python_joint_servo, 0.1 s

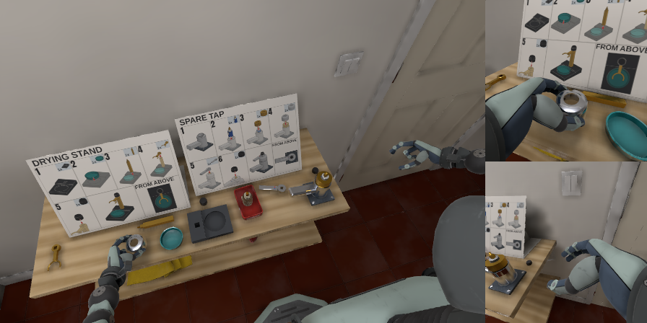R joints 157 61 -33 101 -35 -23 -20, 459 -387 170, 13 76 -64, 99 -16 2, 50, tips 12 8 104, 20 70 106, 5 71 105, -8 34 55. L joints 111 90 23 88 -15 -8 -31, 468 494 46, 47 -60 -65, -79 -61 -1, 50, tips 13 -9 105, 20 -72 106, 5 -72 105, -8 -34 50. Torso joints 776. Base. Camera 109 218 909, 55 -13 -83, -28 -96 -3
right.servo_j([2.737, 1.060, -0.571, 1.764, -0.616, -0.407, -0.358])
right.gripper.move(0.050)
right.move_thumb(0.012, 0.008, 0.104)
right.move_index(0.020, 0.070, 0.106)
right.move_middle(0.005, 0.071, 0.105)
right.move_ring(-0.008, 0.034, 0.055)
left.servo_j([1.932, 1.578, 0.403, 1.540, -0.264, -0.148, -0.544])
left.gripper.move(0.050)
left.move_thumb(0.013, -0.009, 0.105)
left.move_index(0.020, -0.072, 0.106)
left.move_middle(0.005, -0.072, 0.105)
left.move_ring(-0.008, -0.034, 0.050)
torso.move(0.776)
base.move(0.000, 0.000, 0.000)

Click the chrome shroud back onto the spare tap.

right.servo_j([2.734, 1.061, -0.567, 1.762, -0.614, -0.407, -0.357])
right.move_thumb(0.013, 0.007, 0.105)
right.move_index(0.020, 0.071, 0.106)
right.move_middle(0.006, 0.071, 0.105)
left.servo_j([1.959, 1.610, 0.434, 1.555, -0.200, -0.153, -0.577])
left.gripper.move(0.035)
left.move_thumb(0.015, -0.045, 0.094)
left.move_index(0.019, -0.055, 0.104)
left.move_middle(0.004, -0.052, 0.100)
left.move_ring(-0.008, -0.034, 0.049)
